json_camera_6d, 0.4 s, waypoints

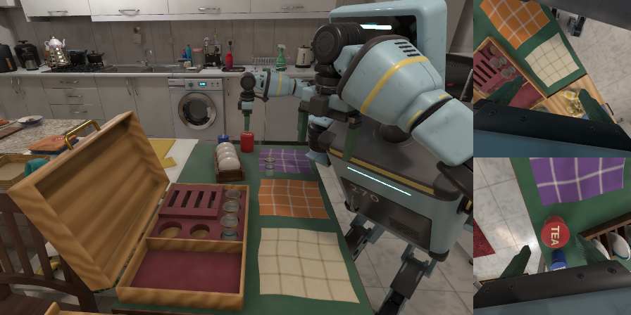R 51 -160 1277, 1 88 47, -7 47 -88, 88. L 192 -27 585, 1 89 46, 59 37 -72, 110. Base. Camera 1386, -1 -89 -46
{"right": {"position": [0.051, -0.160, 1.277], "rotation": [0.997, 0.028, -0.067, -0.072, 0.467, -0.881], "gripper": 0.088}, "left": {"position": [0.192, -0.027, 0.585], "rotation": [0.806, -0.285, 0.519, 0.592, 0.367, -0.718], "gripper": 0.110}, "base": [0.000, 0.000, 0.000]}

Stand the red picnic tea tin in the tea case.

{"right": {"position": [0.052, -0.090, 1.307], "rotation": [0.997, 0.027, -0.066, -0.071, 0.469, -0.881], "gripper": 0.088}, "left": {"position": [0.192, -0.027, 0.585], "rotation": [0.806, -0.285, 0.519, 0.592, 0.367, -0.717], "gripper": 0.110}, "base": [0.000, 0.000, 0.000]}
